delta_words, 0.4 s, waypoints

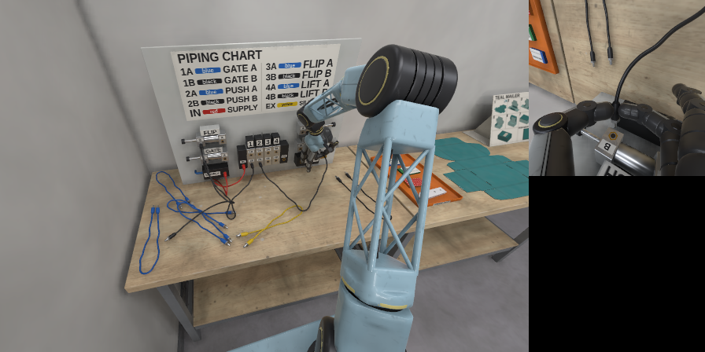R 277 604 874, 37 88 29, -87 43 -23, 6, tips 0 -17 158, 30 94 176, 0 12 161, -30 95 177. Base. Head -16 40. Camera 749, 0 64 77, 100 0 0

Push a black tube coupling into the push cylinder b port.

R right 1 up 3 tipnear 3 cw 1 tipright 1 close 6t500508495i500500500m500488493r500500500 B500500500
